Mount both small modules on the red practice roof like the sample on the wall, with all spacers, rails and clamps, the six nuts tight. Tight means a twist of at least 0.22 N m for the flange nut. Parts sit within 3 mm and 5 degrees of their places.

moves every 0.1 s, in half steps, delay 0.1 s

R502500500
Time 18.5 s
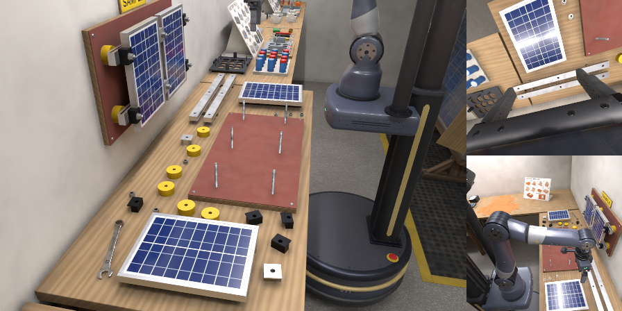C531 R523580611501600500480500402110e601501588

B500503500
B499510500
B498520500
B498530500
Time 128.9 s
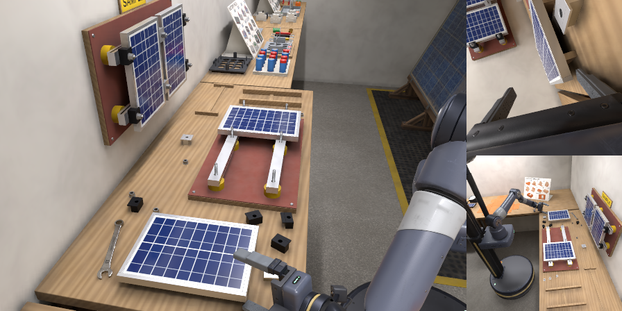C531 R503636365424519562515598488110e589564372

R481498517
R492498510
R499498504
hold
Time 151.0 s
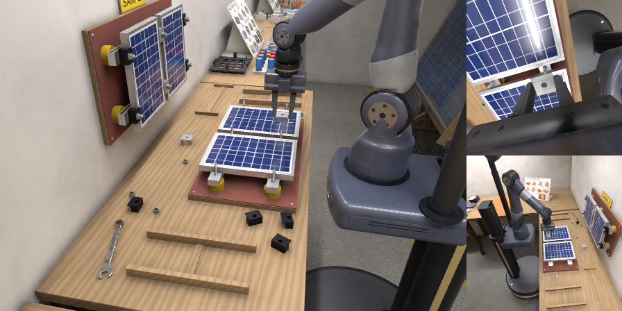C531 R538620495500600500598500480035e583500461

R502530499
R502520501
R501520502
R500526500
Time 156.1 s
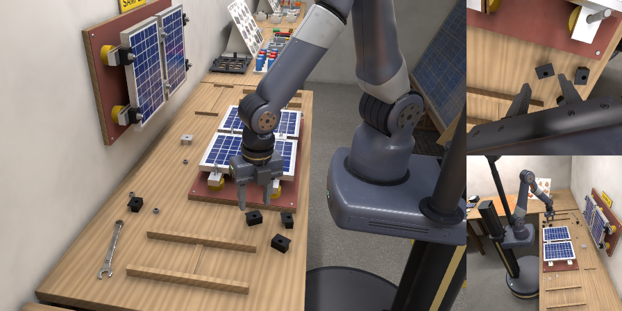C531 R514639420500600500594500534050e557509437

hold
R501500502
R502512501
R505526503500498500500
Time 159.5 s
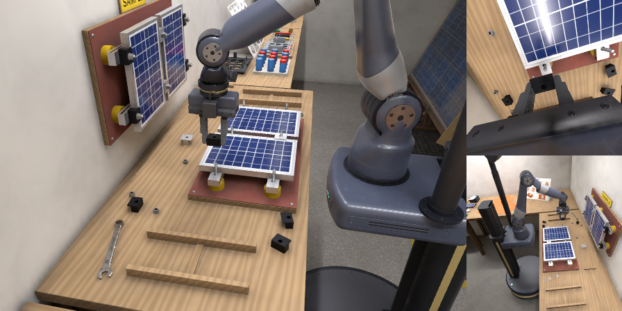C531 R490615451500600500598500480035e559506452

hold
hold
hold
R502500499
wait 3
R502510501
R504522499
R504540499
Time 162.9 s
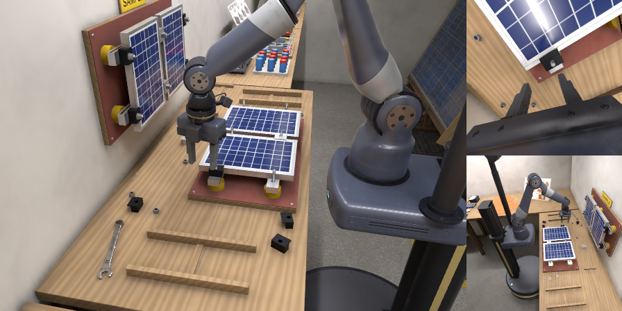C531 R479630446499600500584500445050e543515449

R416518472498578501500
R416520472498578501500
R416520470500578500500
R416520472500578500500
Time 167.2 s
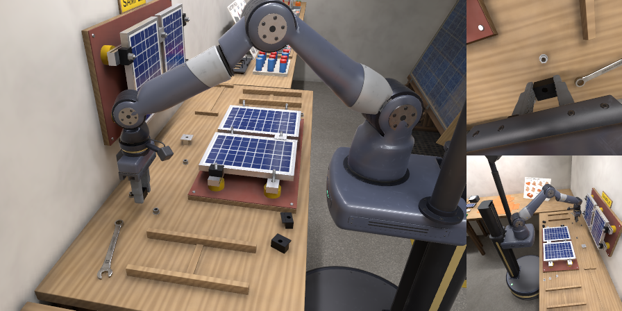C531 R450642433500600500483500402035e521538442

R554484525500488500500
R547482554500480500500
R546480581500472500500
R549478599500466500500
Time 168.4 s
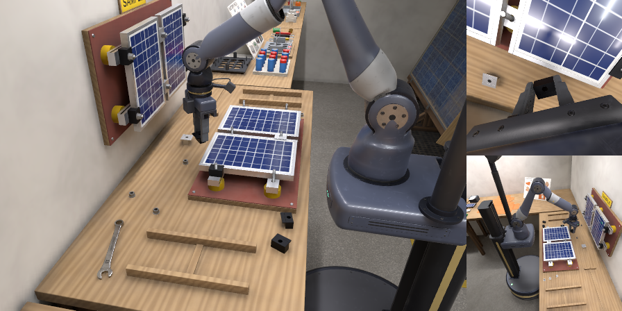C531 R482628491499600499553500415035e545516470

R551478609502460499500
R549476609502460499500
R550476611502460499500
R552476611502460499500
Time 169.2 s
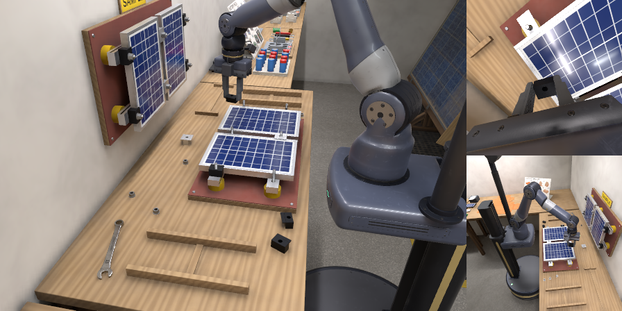C531 R505618539500600499592500461035e557516489

R539480587502468499500
R532486566500476500500
R522490546500484500500
R512494524502492499500
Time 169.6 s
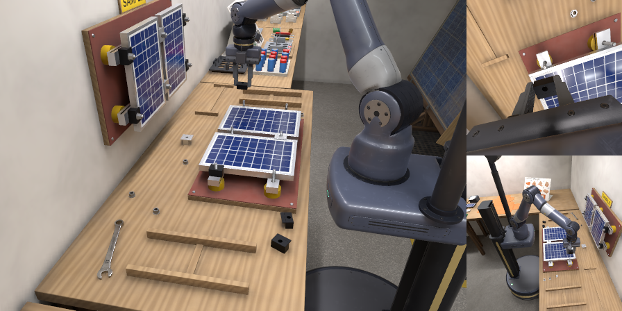C531 R511615554500600499598500478035e559519496

R504496507502496499500
hold
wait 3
R501500498
R501500496
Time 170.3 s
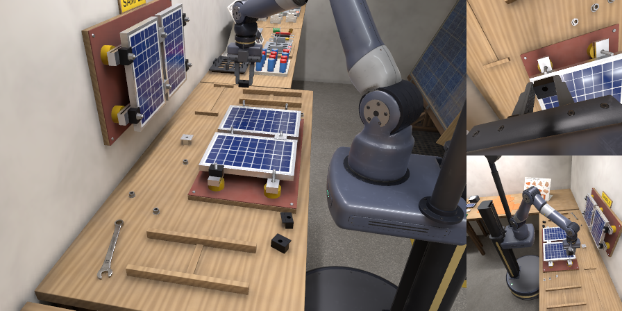C531 R512615555500600500598500480035e559519496

hold
hold
hold
R500494500
R501490502
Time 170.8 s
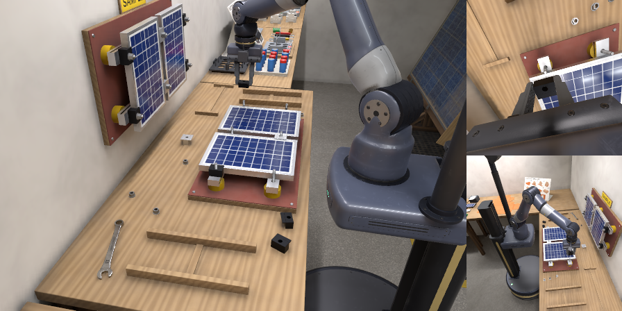C531 R512615555500600500598500480035e559519496

R502490501
R502496499
hold
hold
hold
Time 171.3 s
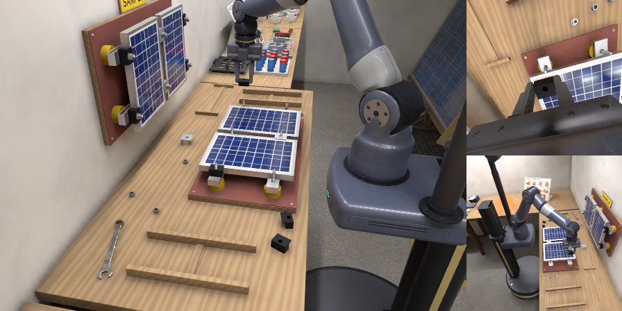C531 R512614555500600500598500480035e560518496

R502510499498500501500
R502524499496500501500
R504542499494500502500
R504552499494500502500
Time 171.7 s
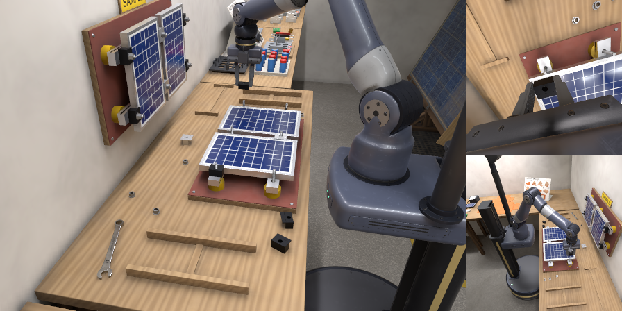C531 R512619555499600497598500480035e558520498

R501546498
R501532498
R501522498
R502520499
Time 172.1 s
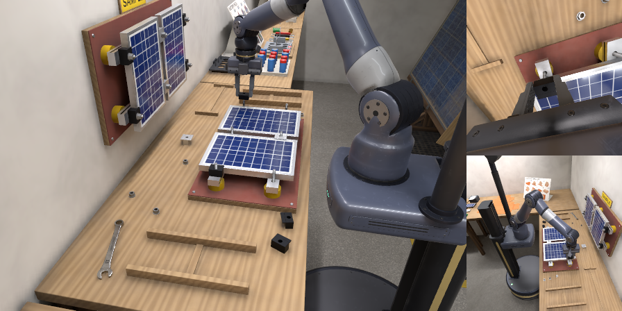C531 R512627555499600496598500480035e557523501

R500528500
R500538500
R502534499
R502526499
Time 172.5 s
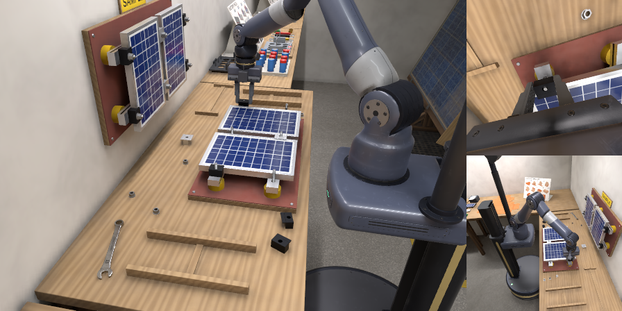C531 R512635555499600496598500480035e555526503

R502512499
hold
hold
R502500499500500500515
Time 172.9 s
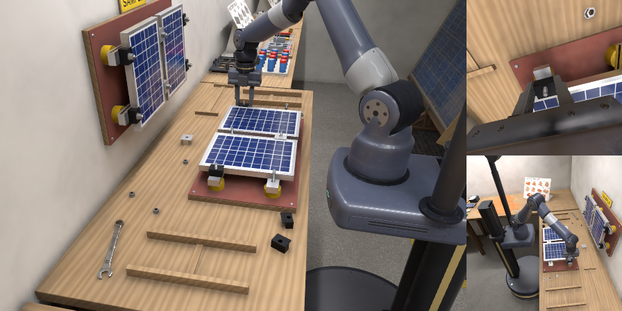C531 R512636555499600496598500480035e554527504

hold
hold
R499498498
R499492498
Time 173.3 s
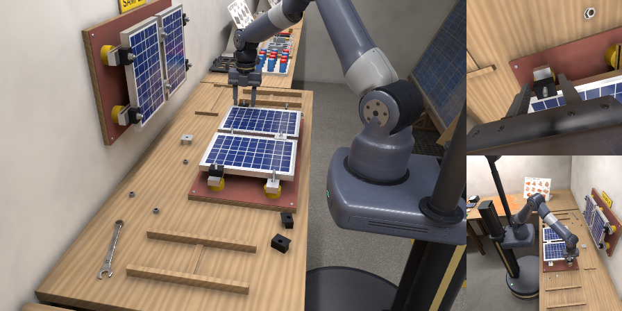C531 R512636555499600496598500480050e554527504

R499480498500502500500
R496474493499508502500
R485474483499518502500
R472482470496532501500
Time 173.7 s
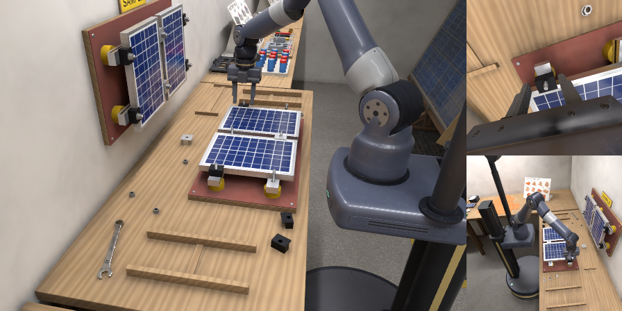C531 R511632554498600495596501473050e555525502

R457492455495546503500
R447498446495560503500
R439500440495568503500
R433502435493572506500
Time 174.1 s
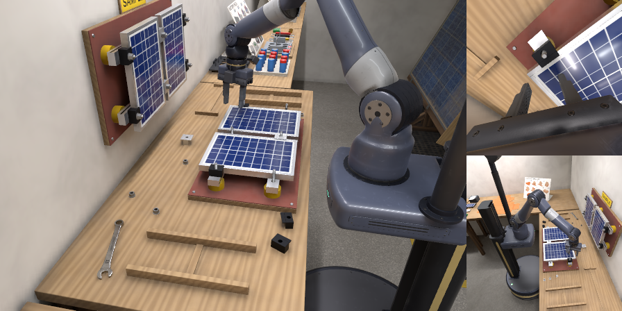C531 R499631543493600493576501435050e551524497

R434502437494572508500
R434502437496574507500
R431502435496576507500
R436502438496572509500
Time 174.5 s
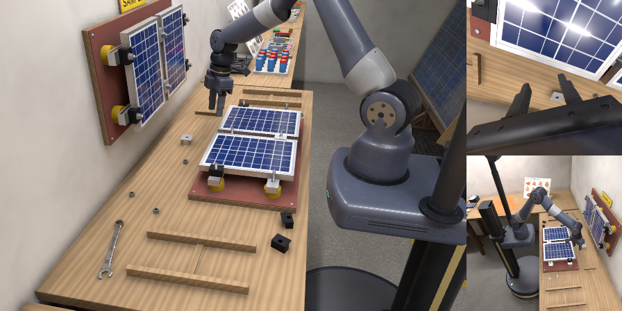C531 R483632529485599497530501405050e546523489

R442502445498566509500
R450506453498558507500
R464518466497542505500
R478526479499526504500
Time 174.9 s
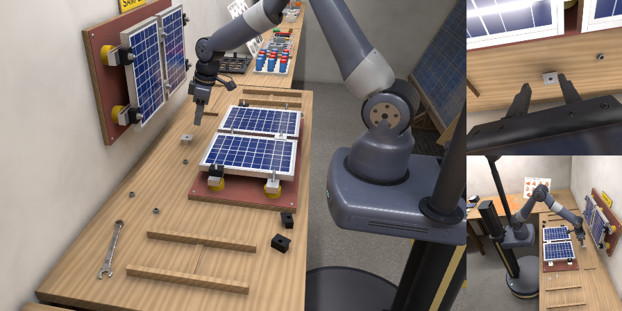C531 R472634519480598503488501401050e541524484

R491528490501512502500
R499520496
R502508499498502501500
hold
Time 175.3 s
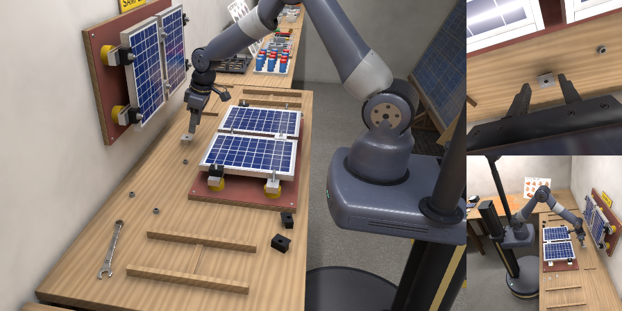C531 R471639517480598504482500402050e539526484

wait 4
R502498501
hold
hold
hold
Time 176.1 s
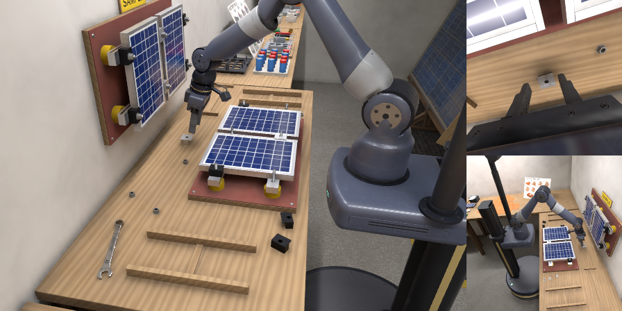C531 R471639518480598504482500402050e539526484

R494508502
R486518502502498499500
R476532504
R470538506501498502500
R478536504
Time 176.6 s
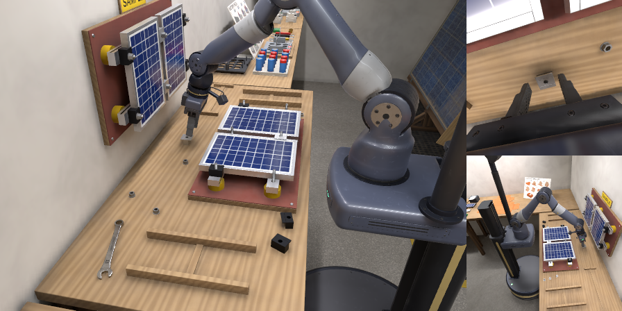C531 R467644518480598504483501401050e534532486

R490528501
R498514501
hold
R502498499
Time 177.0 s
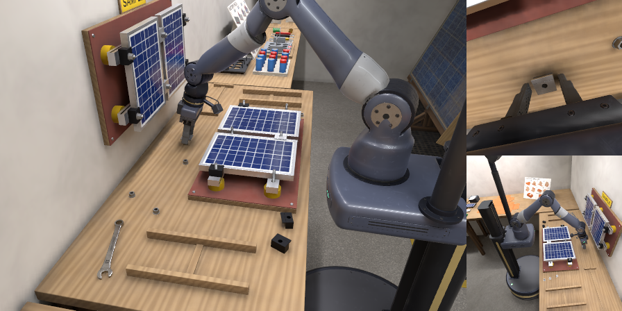C531 R465649519479598504483501401050e531535486

hold
R502498499500500500478
hold
hold
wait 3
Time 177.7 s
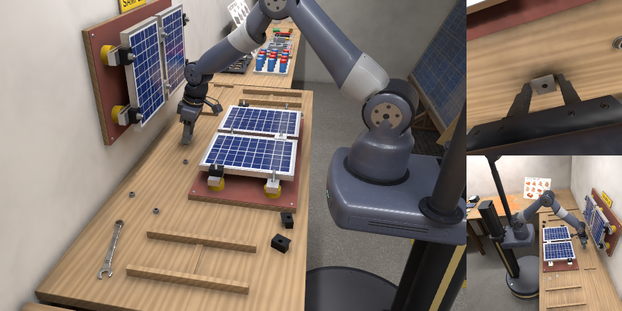C531 R465649519479598504483501401039e531534486

hold
hold
R502496499
R502484499
R506472498500504500500
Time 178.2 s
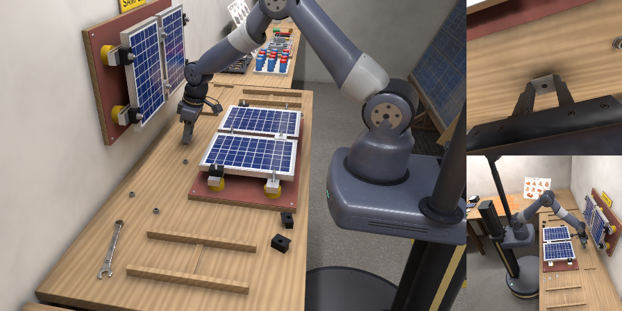C531 R465649519479598504483500401035e532534486

R517460494500518500500
R528452489500534500500
R541450483500552500500
R552452478500566500500
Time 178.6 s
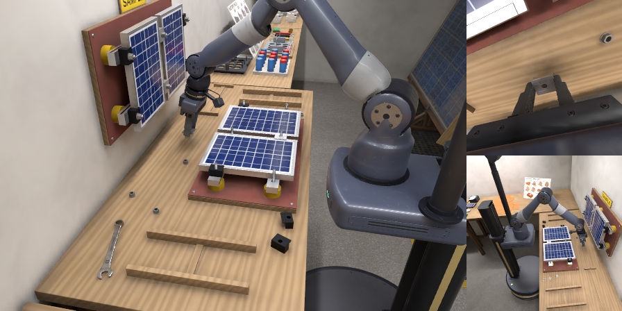C531 R469640517480598508466501406035e538526482

R560450476498574501500
R562450476498576501500
R564450475498576499500
R565450473498578499500
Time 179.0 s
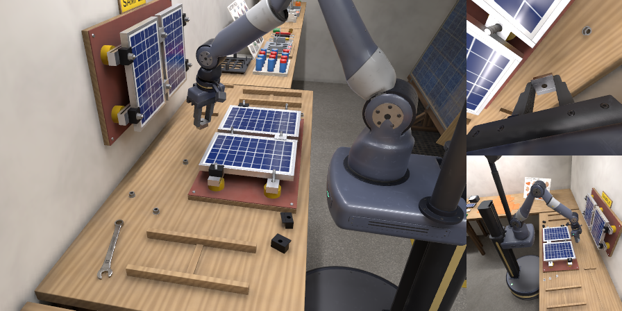C531 R481629512487598517421500439035e548515474

R563452473500578500500
R563450473500578500500
R556454475498570501500
R546462480498560501500
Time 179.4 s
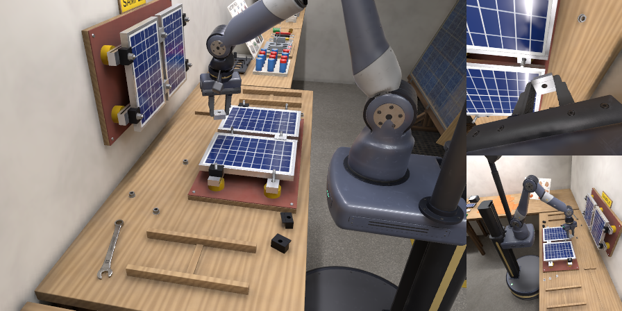C531 R495619506498598521400500492035e559508467

R534474487499542498500
R521484492499524498500
R509492496500512500500
R504498499
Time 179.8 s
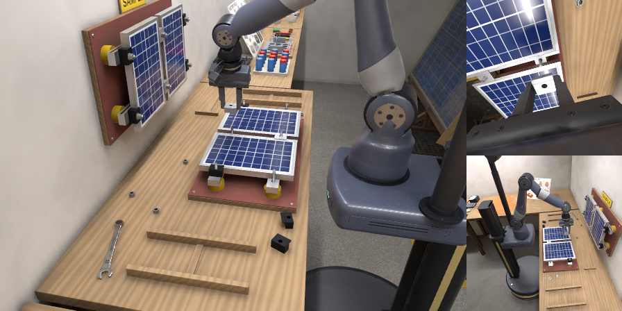C531 R501614503504598520402500520035e562506465

hold
hold
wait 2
R502510499
R502522499
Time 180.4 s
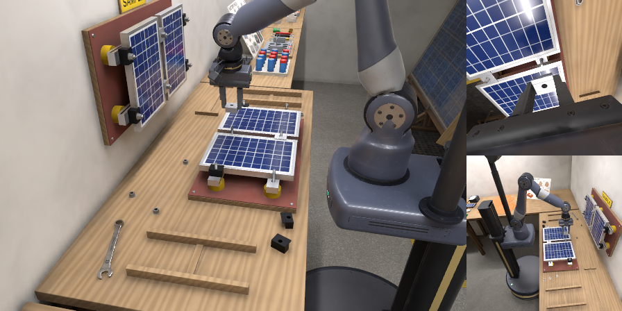C531 R501614503504598520402500520035e562506465

R502536499
R502546499500498500500
R500542500
R500530500
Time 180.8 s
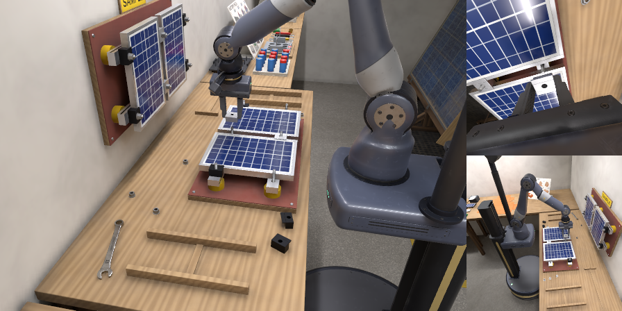C531 R501623503504598520402500519035e557509467

R502522499
R502518501
R502524501
R500532500
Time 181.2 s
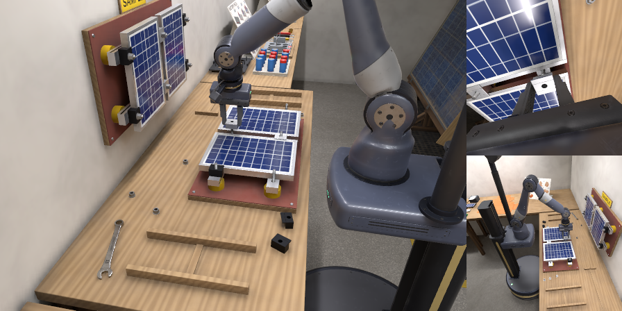C531 R502629503504598520402500519035e554511469

R500530500
R502522499
R502512499
hold
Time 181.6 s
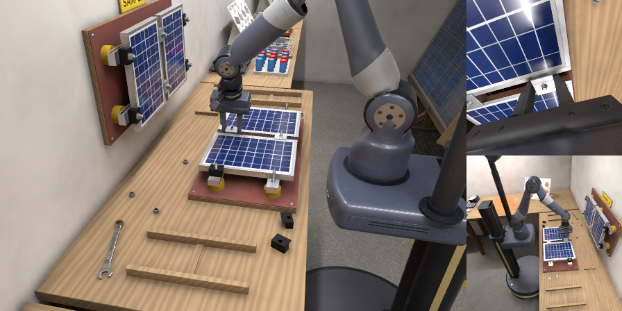C531 R502634503504598520402500519035e551513470

hold
hold
R502498499500500500515
hold
hold
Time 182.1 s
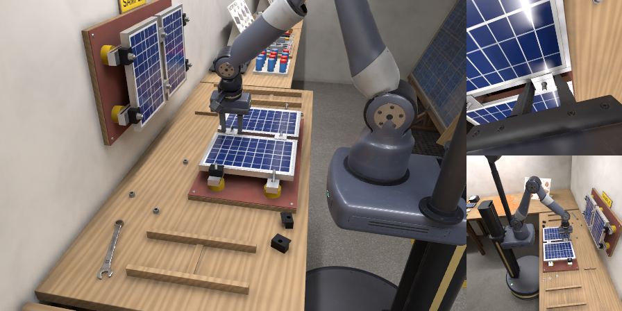C531 R502634503504598520402500519051e551513470

hold
R502494499
R502482499
R502466493500502500500
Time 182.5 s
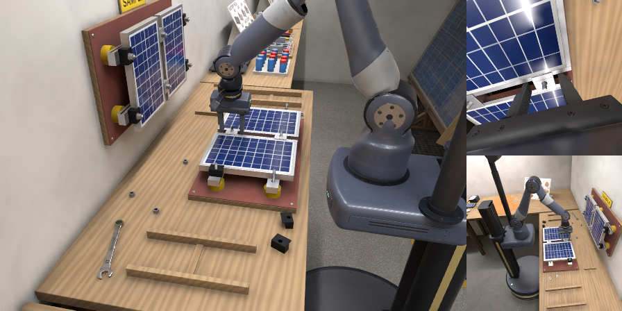C531 R502632502504598520402500519050e552512469

R505456480
R512462460499506502500
R519482439497508503500
R523498415494510502500
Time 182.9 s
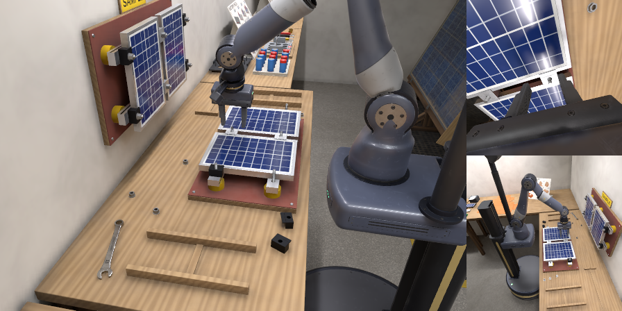C531 R504625494504598519403499523050e558508464

R526510396492514502500
R530516385493516504500
R533518380493516504500
R532516378492516502500
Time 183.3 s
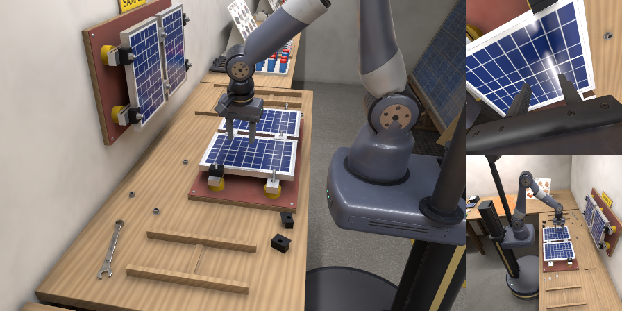C531 R510628470503599515406498534050e562505456

R533518380492516502500
R531518382492516502500
R531516380490516503500
R530518378490516503500
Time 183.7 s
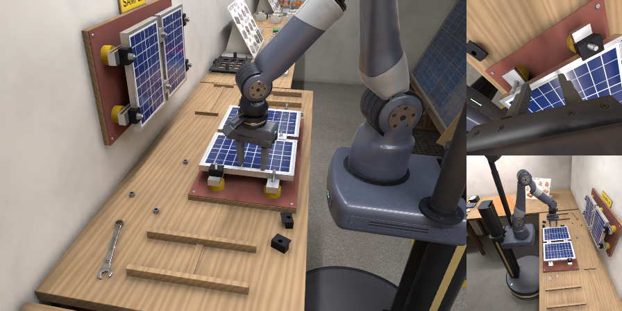C531 R516632444503600509411498545050e564505447

R531518380490516503500
R531518380490516503500
R532518378491518504500
R530516387492516502500
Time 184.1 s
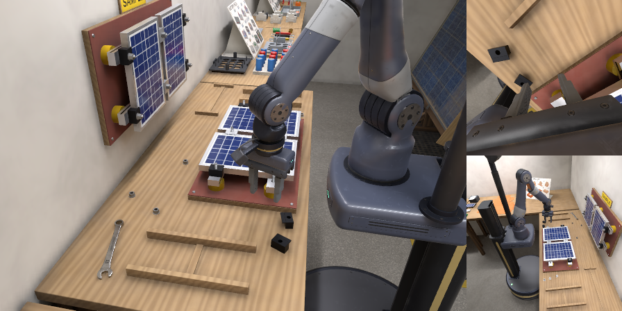C531 R523636417501600504417498556050e564506436

R526512400492514502500
R519510423494510502500
R512506451496506501500
R506504474496504501500
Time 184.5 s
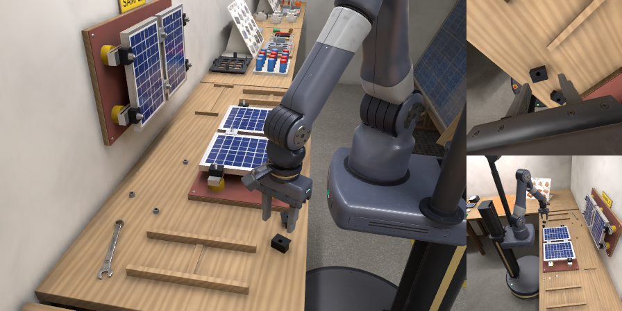C531 R527638400500600501422499562050e564508428

hold
R500500500
hold
hold
hold
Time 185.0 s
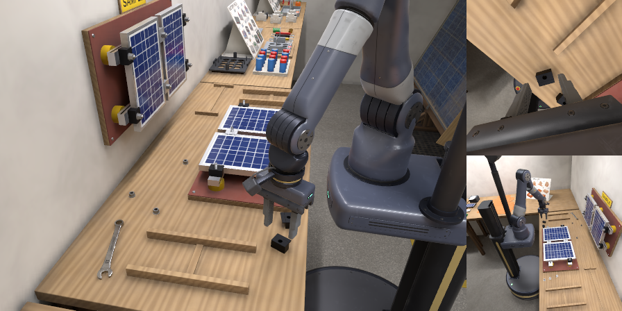C531 R527638399499600500422500563050e563509427

hold
hold
R499498504
hold
R501500502
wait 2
R502512501
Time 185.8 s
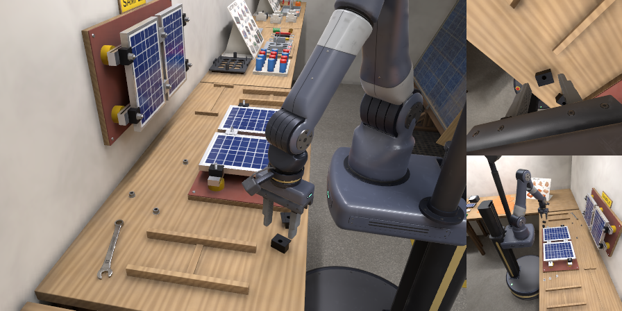C531 R527638399499600500422500563050e563509427

R502526501500498500500
R502542501
R505550503
R503544503
